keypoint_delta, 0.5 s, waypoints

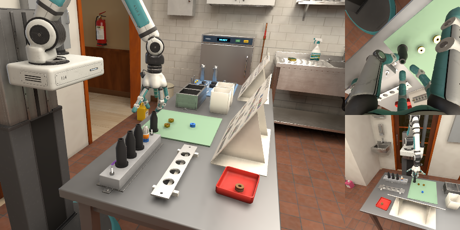R -64 367 1040, 0 100 0, 94 0 -33, 37, tips 0 -27 147, 112 -36 130, 16 22 147, -16 21 147, -113 -36 129. Base. Camera 1348, 1 36 93, 100 -4 0

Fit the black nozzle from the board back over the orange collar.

R501530500504500499495500502t500504500i501500499m498497500r502497500l500500500 B500500500
